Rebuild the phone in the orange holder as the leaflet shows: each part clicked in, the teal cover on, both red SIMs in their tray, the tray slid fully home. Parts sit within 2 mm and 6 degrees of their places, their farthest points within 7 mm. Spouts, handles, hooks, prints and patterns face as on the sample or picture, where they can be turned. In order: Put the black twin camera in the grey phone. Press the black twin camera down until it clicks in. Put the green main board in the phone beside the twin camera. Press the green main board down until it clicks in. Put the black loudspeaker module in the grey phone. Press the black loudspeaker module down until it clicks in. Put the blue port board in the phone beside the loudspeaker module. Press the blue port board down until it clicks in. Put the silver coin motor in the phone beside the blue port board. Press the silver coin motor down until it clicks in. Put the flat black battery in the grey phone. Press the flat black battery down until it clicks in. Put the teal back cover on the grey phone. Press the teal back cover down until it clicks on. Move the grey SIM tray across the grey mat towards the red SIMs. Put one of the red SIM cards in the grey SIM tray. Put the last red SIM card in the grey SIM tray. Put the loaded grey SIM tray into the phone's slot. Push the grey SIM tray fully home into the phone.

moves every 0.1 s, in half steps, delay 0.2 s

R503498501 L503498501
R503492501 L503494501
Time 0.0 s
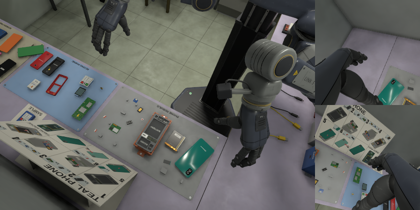C561 R472633382500600500439500421096t515488623i521606624m504606625r487607622l472604602e481626467 L554630295476596510465481592096t515512623i521394624m504394625r487393622l472396602e625613320

R503478501e501482497 L503480501e498482501
R503462501e501466497 L502464503e498466501
R504454502e500458496 L504452502e496458500
R504454502e500458496 L504454502e496458500
R503462501e499462498 L503462501e499462498
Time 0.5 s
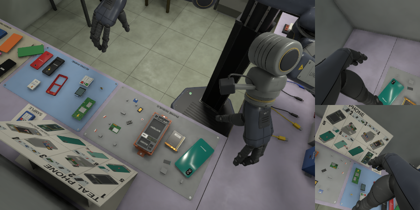C561 R472627382500600500439500421096t515488623i521606624m504606625r487607622l472604602e481622467 L554624295476596510465481592096t515512623i521394624m504394625r487393622l472396602e625608320

R503478501e498474501 L501478502e501474497
hold
L503500501
hold
hold
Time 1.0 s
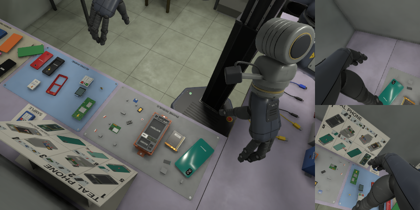C561 R472621382500600500439500421096t515488623i521606624m504606625r487607622l472604602e481614467 L554617295476596510465481592096t515512623i521394624m504394625r487393622l472396602e625600320

hold
L504500500
L507510496500504500500
L515528489502508496500
L525550483503514494500
L535570477505520493500
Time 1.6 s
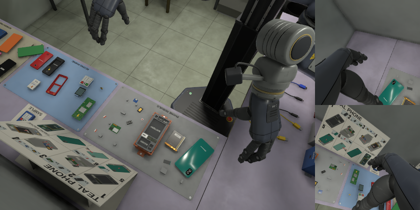C561 R472620382500600500439500421096t515488623i521606624m504606625r487607622l472604602e481614467 L554618295476596510466481592096t515512623i521394624m504394625r487393622l472396602e626601319

R503498501 L544586477506524494500
L553600481509530495500
Re500500496 L560608488509534495500e577576497
L563612501509538499500e582578506
L564612514509540504500
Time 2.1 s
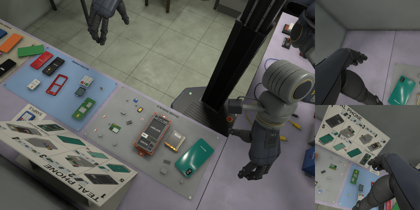C561 R472620382500600500439500421096t515488623i521606624m504606625r487607622l472604602e481614467 L564639290485597520484478596096t515512623i521394624m504394625r487393622l472396602e639615316

L560604528509542508500
L553592539505542513500
L543578549501540518500
L532560555499538522500
L523540556496534525500e554586568
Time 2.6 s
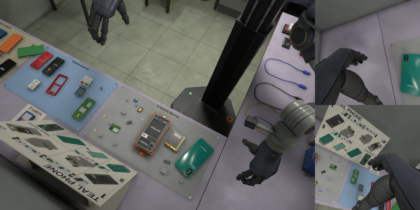C561 R473620382500600500439500421096t515488623i521606624m504606625r487607622l472604602e481614467 L580668294490594531522471593096t515512623i521394624m504394625r487393622l472396602e663639322

L515524554493528527500e541580571
L508510549488524528500e530568568
L502500543486520524500e521554560
L500494532489514520500e512542549
L500492523490510515500e507530535
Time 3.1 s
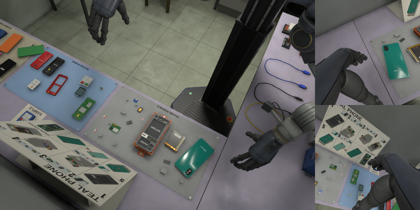C561 R473620382500600500438500421096t515488623i521606624m504606625r487607622l472604602e481614467 L585678309477593530554486583096t515512623i521394624m504394625r487393622l472396602e677662341

L500492516494506510500e502518524
L501494509496504505500
hold
L501500502500500500500
hold
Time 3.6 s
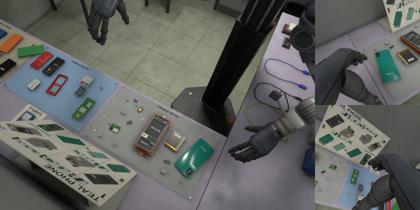C561 R472620382500600500439500421096t515488623i521606624m504606625r487607622l472604602e481614467 L584676314468591525562500578096t515512623i521394624m504394625r487393622l472396602e679669350

hold
hold
hold
L504498502
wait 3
B502498501
B507490506
B516479512
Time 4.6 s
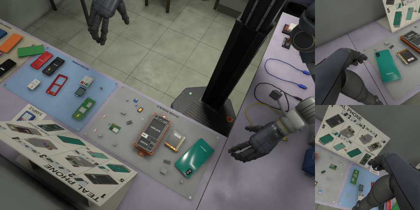C561 R472620382500600500439500421096t515488623i521606624m504606625r487607622l472604602e481614467 L584676314468591525562500578096t515512623i521394624m504394625r487393622l472396602e679669350

B525468518
B532460522
B535455526
B536453527
L505498501 B535455526
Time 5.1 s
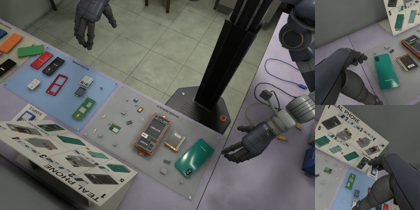C561 R460620375500600500443500418096t515488623i521606624m504606625r487607622l472604602e464614460 L575676313467591523558500582096t515512623i521394624m504394625r487393622l472396602e667669353

B531461522
B525469518
B516479512
B507490506
hold
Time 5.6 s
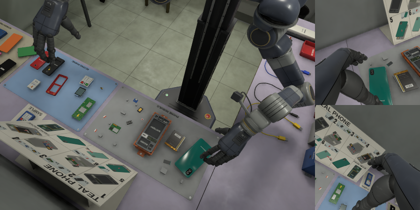C561 R436621361501600500450501413096t515488623i521606624m504606625r487607622l472604602e434614446 L556676310465592520550500586096t515512623i521394624m504394625r487393622l472396602e646669359

hold
hold
hold
hold
hold
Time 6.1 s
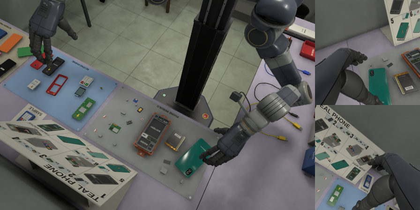C561 R436620360500600500451500413096t515488623i521606624m504606625r487607622l472604602e431614445 L557676310464591520549500587096t515512623i521394624m504394625r487393622l472396602e644669360

hold
hold
hold
hold
hold
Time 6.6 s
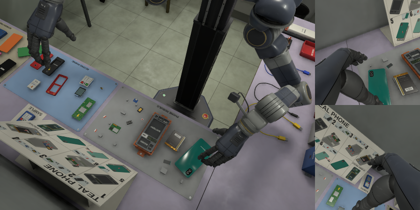C561 R435620360500600500451500413096t515488623i521606624m504606625r487607622l472604602e431614445 L556676309465591520550500587096t515512623i521394624m504394625r487393622l472396602e644669359

Li501500500m501500500r500516501l500505502
Li502500500r500543492l502529507
Li502500500m502500500r502562465l506558491
Lr503548448l507559463
Ll505533455
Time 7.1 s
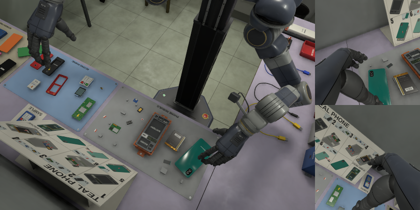C561 R435620360500600500451500413096t515488623i521606624m504606625r487607622l472604602e431614445 L555676309465591520550500587096t515512623i522395624m505394625r487412622l472405606e644669359

Ll501507466
Ll500500489
Lr500500495l500500495
Ri499500500m500496500
Ri497500500m500476497r500484501l500495502
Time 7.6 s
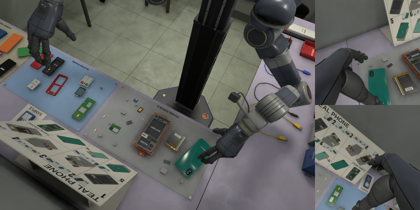C561 R435620360500600500451500413096t515488623i521606624m504606625r487607622l472604602e431614445 L556676309465591520550500587096t515512623i523394624m506394625r490460570l479461562e644669359

Ri496500500m501449480r500456492l502471507
Ri495500500m502445456r502438465l506442491
Rm502465456r503452448l507441463
Rm501488473r502478457l505467455
Rm501497492l501493466
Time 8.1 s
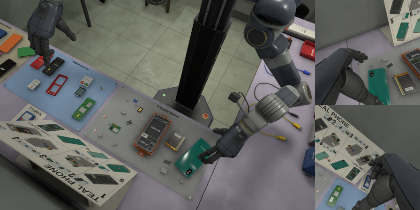C561 R435620360500600500451500413078t515488623i517605624m505556605r488561612l474573608e431614445 L556676309465591520550500587096t515512623i523394624m506394625r490460566l478461560e644669359

Rm500499495r500500495l500500489
Rr500500498l501500498
Rr500500498l500500498
Rl500501497
Rr500500498l500500498
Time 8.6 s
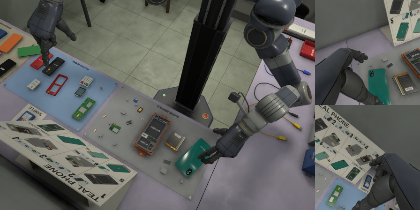C561 R435620360500600500451500413072t515488623i515605624m506544575r490540569l479538562e431614445 L556676309465591520550500587096t515512623i523394624m506394625r490460566l478461560e644669359

hold
Rr500501499
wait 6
R507510500500496500500
R515526498499492498500
R525548495499486498500
R533566490499482498500
R543584487498476497500e501564506
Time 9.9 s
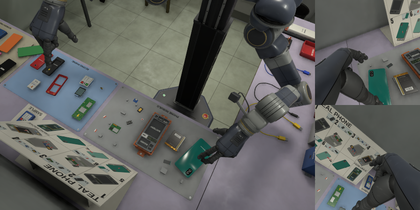C561 R436623359501600500454500411072t515488623i515605624m506544574r490540566l479539560e431616445 L556676309465591520550500587096t515512623i523394624m506394625r490460566l478461560e644669359

R549596485497472495500t500504501i500491502e506572506
R550600487498470497500t500512501i500483499e510578506
R549600485500470496500t500511501i500484497e514578504
R551600484499472494500t500511499i500488490e517572502
R553600483497472495500t500510494i501488484e520570502
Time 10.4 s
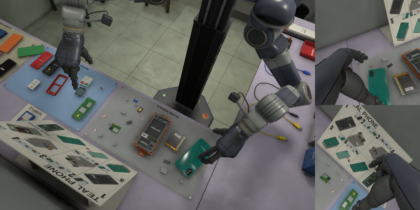C561 R448646355504600499475500403062t515492624i515596625m506544574r490540566l479539560e432634446 L556676309465591520550500587096t515512623i523394624m506394625r490460566l478461560e644669359

R551600484498470497500t500512487i501489487e523566500
R549600485500470496500t500512484i501490492e526562497
R551600484500472496500t501511487i501491498e528558496
R551600484500472496500t501512494i501489500e528552493
R551600484500470496500t501510498i500495500e528548488
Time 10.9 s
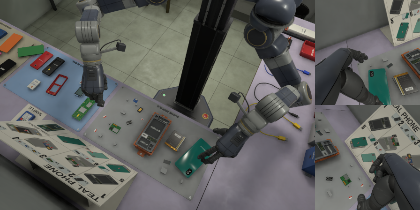C561 R461674350509600501503500400032t516512613i516575608m506544574r490540566l479539560e437653446 L556676309465591520550500587096t515512623i523394624m506394625r490460566l478461560e644669359

R549600485500472496500t501511499i500495500e527544487
R543590487500474496500t500501499i501497498m500500499r500500499l500500499
R538574490501478497500t500496500i500498500m501500500l500501500
R528552493501484497500t500499500m500500501
R517532497499490498500t501503500m500500501
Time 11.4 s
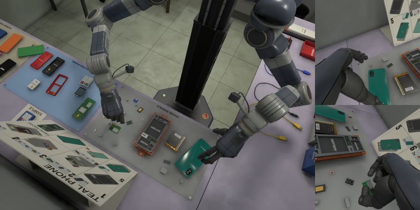C561 R475701346512599504529500404012t517527606i518565607m506543574r490540566l479539560e445665443 L556676309465591520550500587096t515512623i523394624m506394625r490460566l478461560e644669359

R506514499
Rt500503500i500498500l500499500
Rt500507498i501492497m500500498r500500499l501500498
Rt500502500i500499500m500501500r500500501l501500500
Ri500502500m500500501r500500501
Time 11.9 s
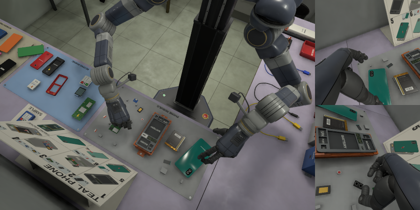C561 R479710344513599505537500407011t518528606i518564608m506543574r490540566l478540560e447668441 L556676309465591520550500587096t515512623i523394624m506394625r490460566l478461560e644669359

Rm500500501r500500501
R500498504
hold
hold
hold
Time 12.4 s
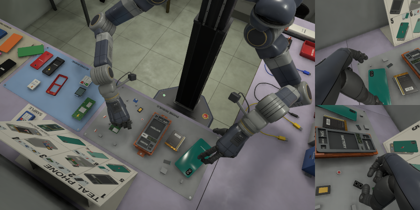C561 R479709344513599505537500407009t518530606i518564607m506543574r490540566l479539560e447668441 L556676309465591520550500587096t515512623i523394624m506394625r490460566l478461560e644669359

R502506503
R506514506
R511526507
R512534509
R508532507e507508505
R507526505
